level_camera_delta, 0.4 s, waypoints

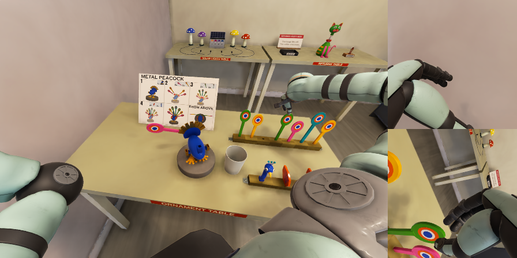R 427 399 554, 41 91 -2, 9 -2 100, 21, tips 13 23 104, 18 56 106, 3 56 105. L -592 83 72, -69 20 69, 67 -17 72, 81, tips 13 10 103, 18 -89 104, 3 -89 105. Base. Head -28 43. Camera 653, 0 68 73, 100 0 0

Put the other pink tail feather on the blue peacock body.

R588536512500500500501t500500500i500500500m500500500 L499500500500500500500 B500500500 E503500
